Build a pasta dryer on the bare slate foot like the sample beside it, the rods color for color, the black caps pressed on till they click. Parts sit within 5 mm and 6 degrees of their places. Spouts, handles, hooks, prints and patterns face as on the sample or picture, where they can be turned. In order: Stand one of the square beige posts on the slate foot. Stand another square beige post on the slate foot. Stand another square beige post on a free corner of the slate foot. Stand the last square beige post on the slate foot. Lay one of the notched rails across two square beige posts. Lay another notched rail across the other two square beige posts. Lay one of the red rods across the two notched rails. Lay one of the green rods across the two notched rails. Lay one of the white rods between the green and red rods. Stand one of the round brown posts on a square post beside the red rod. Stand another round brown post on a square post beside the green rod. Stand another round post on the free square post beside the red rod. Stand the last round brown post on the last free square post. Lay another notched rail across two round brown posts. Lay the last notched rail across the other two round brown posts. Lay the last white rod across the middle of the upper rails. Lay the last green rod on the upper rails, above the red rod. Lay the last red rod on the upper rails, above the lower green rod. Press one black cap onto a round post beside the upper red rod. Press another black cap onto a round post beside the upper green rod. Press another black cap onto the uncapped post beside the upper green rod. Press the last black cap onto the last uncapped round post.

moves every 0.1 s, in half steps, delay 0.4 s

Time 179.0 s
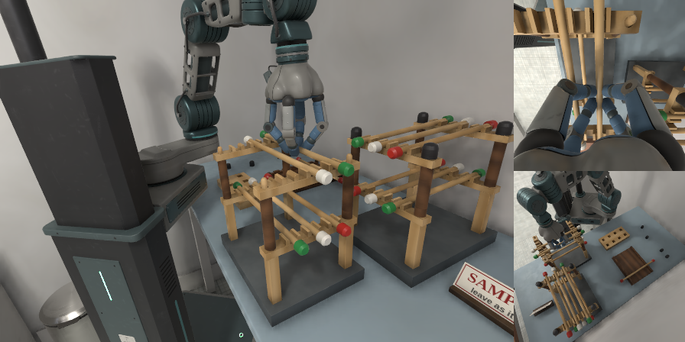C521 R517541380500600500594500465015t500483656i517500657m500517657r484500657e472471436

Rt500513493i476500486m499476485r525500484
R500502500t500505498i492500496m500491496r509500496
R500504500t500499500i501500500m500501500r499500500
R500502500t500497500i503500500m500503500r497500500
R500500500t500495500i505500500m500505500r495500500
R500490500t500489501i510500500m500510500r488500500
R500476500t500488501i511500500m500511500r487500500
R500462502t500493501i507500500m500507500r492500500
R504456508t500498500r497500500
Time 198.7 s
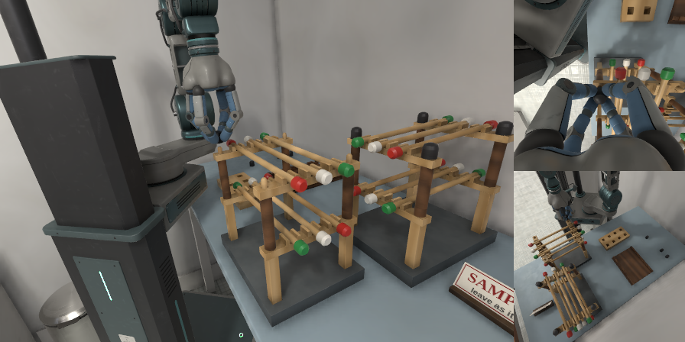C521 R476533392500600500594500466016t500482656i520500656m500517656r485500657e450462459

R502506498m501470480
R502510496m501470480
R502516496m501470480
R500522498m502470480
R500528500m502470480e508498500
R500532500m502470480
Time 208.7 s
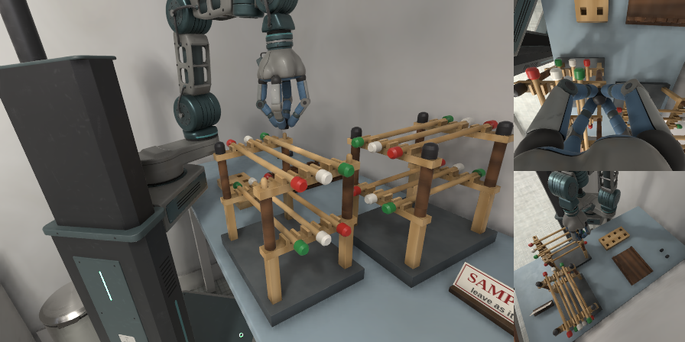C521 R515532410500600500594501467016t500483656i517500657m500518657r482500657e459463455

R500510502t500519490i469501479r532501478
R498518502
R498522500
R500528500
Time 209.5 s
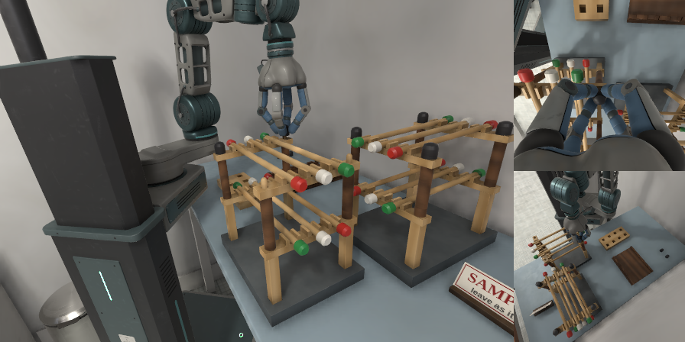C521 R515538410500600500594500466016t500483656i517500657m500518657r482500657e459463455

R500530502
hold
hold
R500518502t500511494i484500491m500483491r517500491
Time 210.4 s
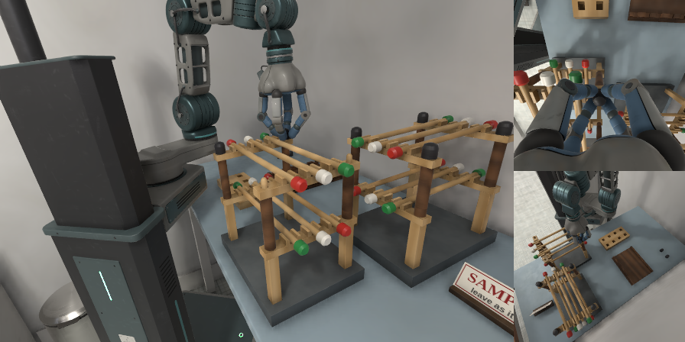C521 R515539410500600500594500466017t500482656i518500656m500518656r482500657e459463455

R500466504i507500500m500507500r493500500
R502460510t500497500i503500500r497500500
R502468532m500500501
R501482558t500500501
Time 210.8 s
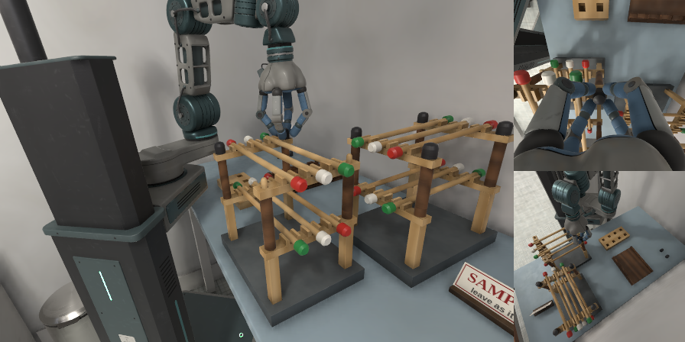C521 R515537410500600500594500467033t500474657i525500657m500526657r474500657e459463455

R503500582500502500500
R503514598
R502526604
R504532604
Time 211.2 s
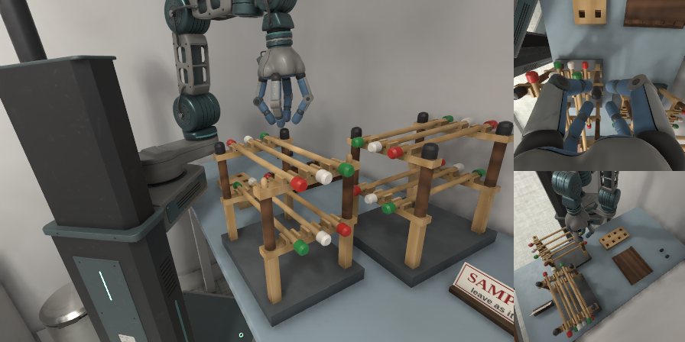C521 R515530417500600500594500466039t500471657i528500657m500529657r471500657e456463459

R504536602502502500500
R503538600
R503542600500502500500
R503544600
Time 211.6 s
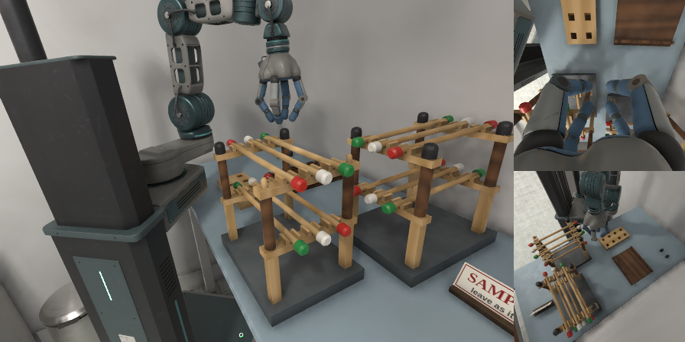C521 R516535439500600499594500466039t500471658i528500657m500529658r471500657e449463465

R505544600
R505544598502502498500
R505546596
R503546596502502500500
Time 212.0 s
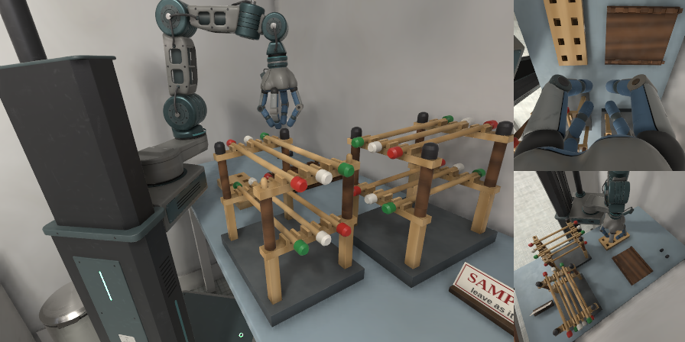C521 R517544461499600499593500464039t500471658i528500657m500529658r471500657e447463469

R505546598
R505548598
R503548596502502498500e523522540
R505546596
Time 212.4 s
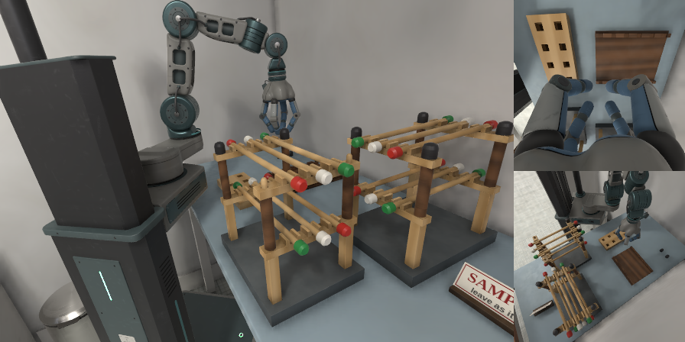C521 R517554482499600499593500462039t500471658i528500657m500529658r471500657e450464474

R505546596
R507548596500502498500
R505548596
R503548598
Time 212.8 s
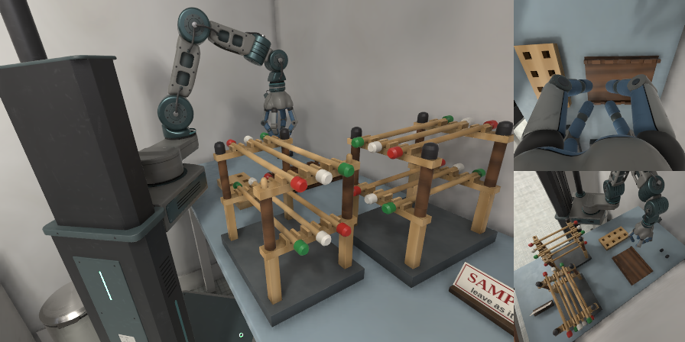C521 R518565503500600500592500461039t500471658i528500657m500529658r471500657e457469482

R505548596502500500500
R507548596502502500500
R505548596
R505546594
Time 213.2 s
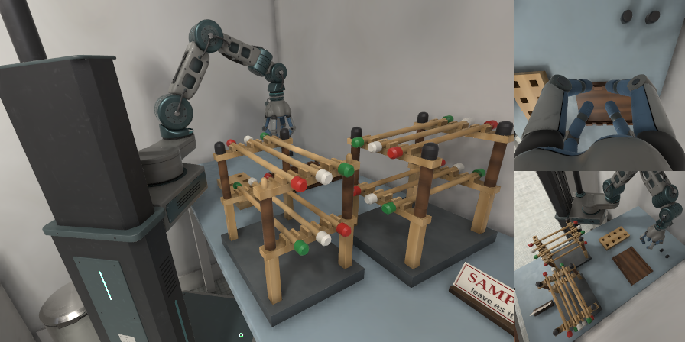C521 R519575525500600499592500460039t500471658i528500657m500529658r471500657e463476494

R505544584502502498500
R507542570
R505538552
R506534532
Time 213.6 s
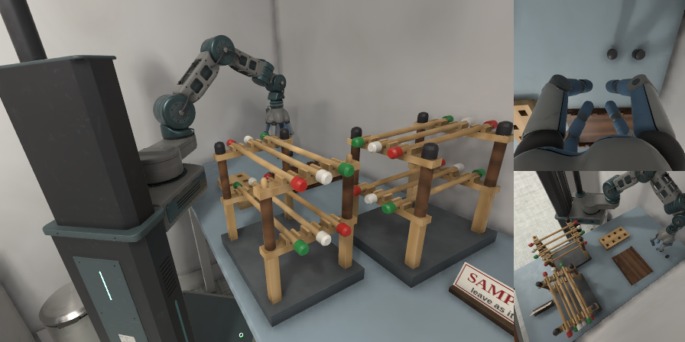C521 R520586546499600499591500460039t500471658i528500657m500529658r471500657e470488506

R504524516502500500500
R502514506
R502506500
hold
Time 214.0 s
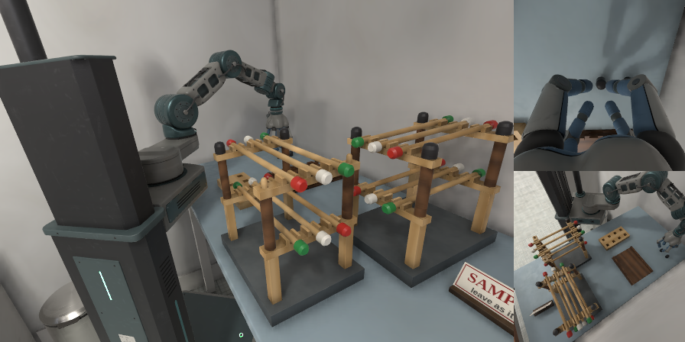C521 R520594558500600499591500459039t500471658i528500657m500529658r471500657e473497513

hold
hold
R502516496t500506500i496500501m500494500r504500501
R502532494
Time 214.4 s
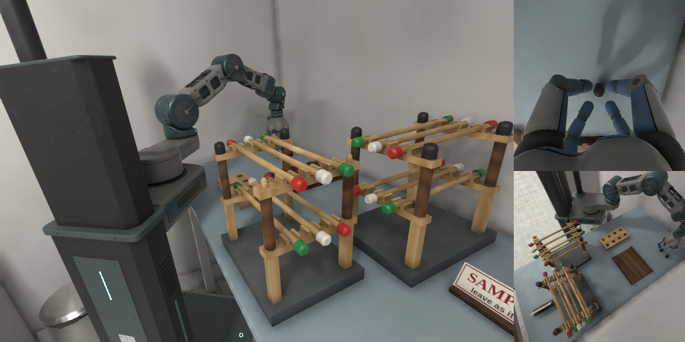C521 R520596558500600500591500459039t500471658i528500657m500529658r471500657e474499514

R502534496t500506500m500494500
R500524500t500506500i495500500m500494500r506500500
R498512500t500506500i494500500m500494500r506500500
Rt500506500i494500500m500494500r506500500
R500502500t500506500i494500500m500494500r506500500
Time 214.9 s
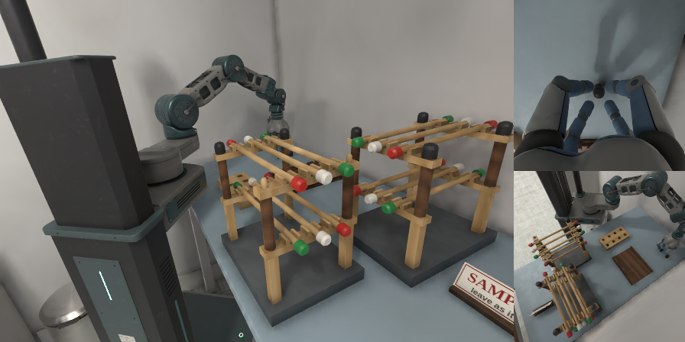C521 R521601558500600500591500459029t500476658i526500658m500524658r474500658e475501514

R500500500t500500499i494500499m500499499r506500499
R500490498t500506497i494500497m500492496r507500497
R502478494t500514492i482500490m500478488r519500489
R502462478t500522488i471500481m500467480r530500480
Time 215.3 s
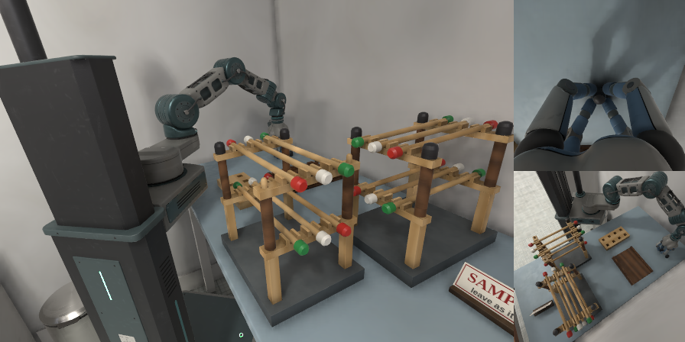C521 R521603558500600500591500459020t500481658i520500658m500520659r480500658e475502514

R505448458t500524486i468500478m500464476r533500477
R505444432r532500478
R507446414
R509452404498498500500t500522487
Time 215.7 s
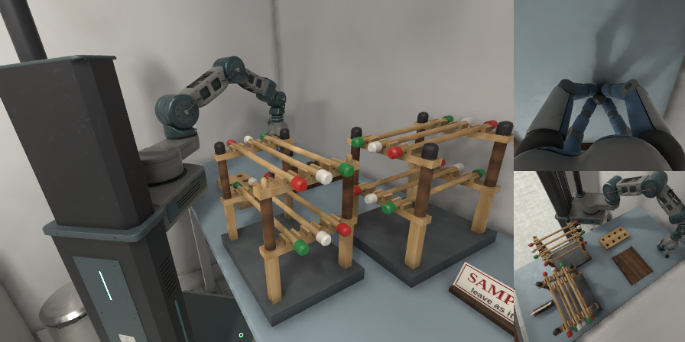C521 R521600557500600500591500459017t500483657i518500657m500518658r482500658e474498513

R509456400i469500479
R510458398e483460448
R510460398500498502500
R509460400
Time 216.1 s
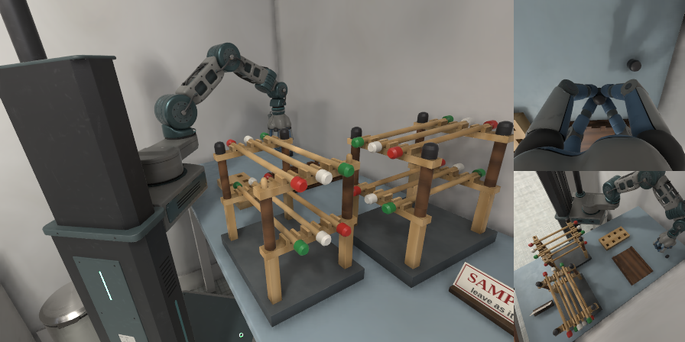C521 R522588541500600501591500459016t500483657i517500657m500518658r482500657e471486502

R512460398
R510462398
R510462398498498500500
R509462400
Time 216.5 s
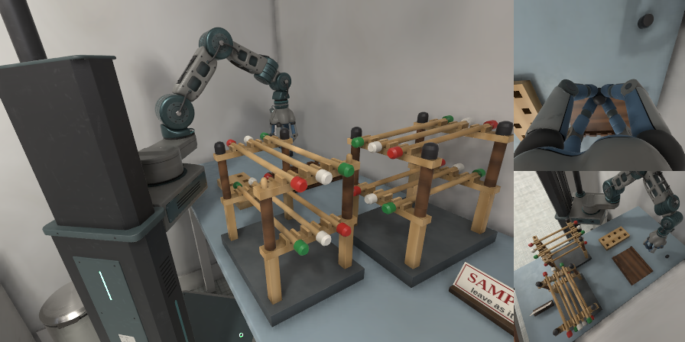C521 R524579519500600501592500460016t500483657i517500657m500518658r482500657e467477490

R510462398
R510462398
R510462398
R509462400498498502500
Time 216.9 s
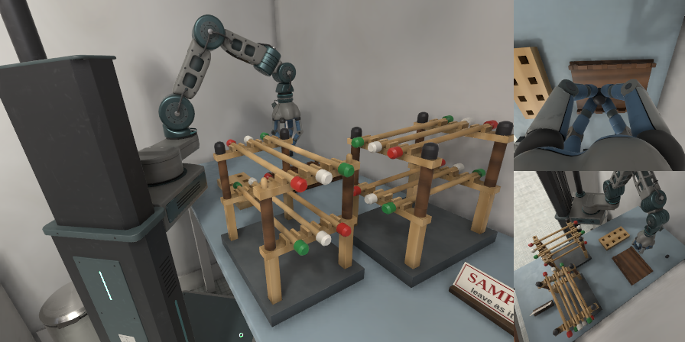C521 R526571497501600501592500461016t500483657i517500657m500518658r482500657e464471480

R509462400
R510464398
R512464398500500500500
R512464398500498500500
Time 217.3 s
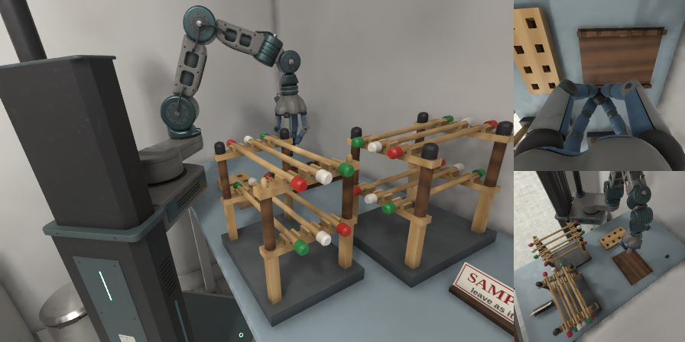C521 R528562475500600500592500461016t500483657i517500657m500518658r482500657e462467471

R510464398
R510464398
R510464398
R510466398
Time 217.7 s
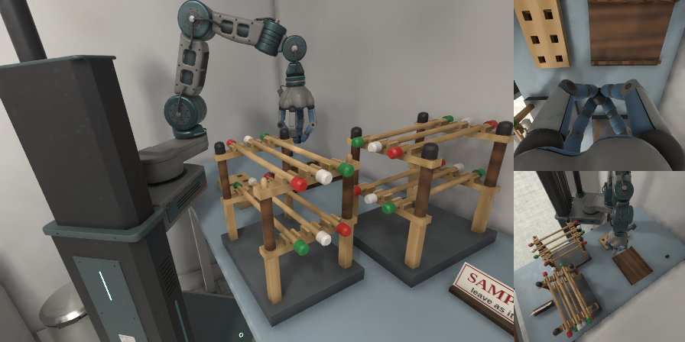C521 R530554453500600500593500463016t500483657i517500657m500518658r482500657e463466464

R510466396498498500500
R512468396
R512468398
R510470396500498500500
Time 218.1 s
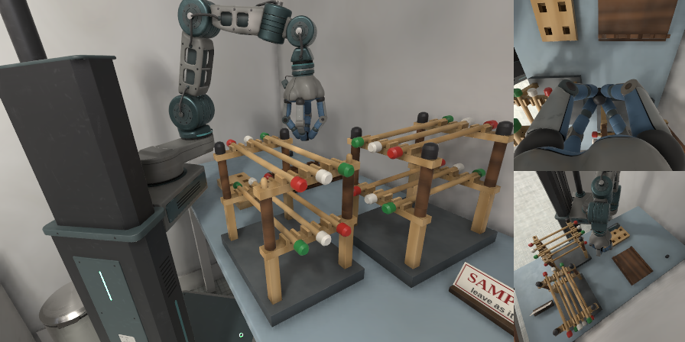C521 R532546431500600500593500463016t500483657i517500657m500518658r482500657e467465456

R510470396
R510472396
R510476396
R510478394e539524431
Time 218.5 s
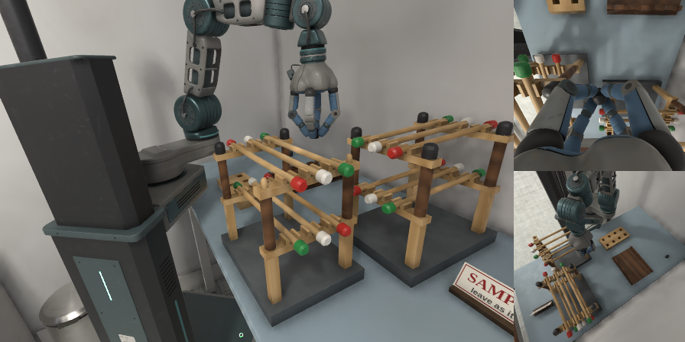C521 R534539408500600500593500464016t500483657i517500657m500518658r482500657e474467445

R510480396500498500500
R509488406
R507494414
R505502432
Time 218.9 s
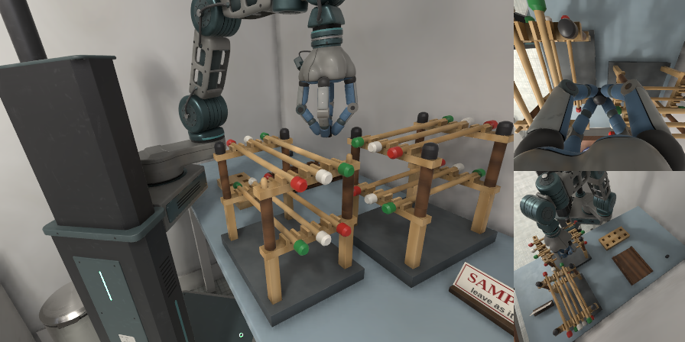C521 R536533385500600500594500465016t500483657i517500657m500518658r482500657e482470430

R505506452
R504510474
R502510490e496490492
R500506500e494490500
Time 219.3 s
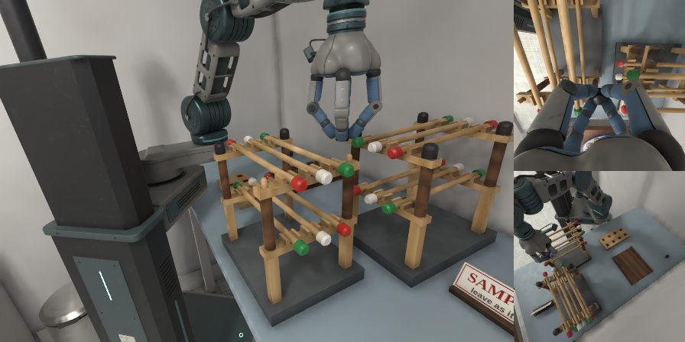C521 R538531365500600500594501466016t500483657i517500657m500518658r482500657e488475415

Re496496504
hold
hold
R498504500
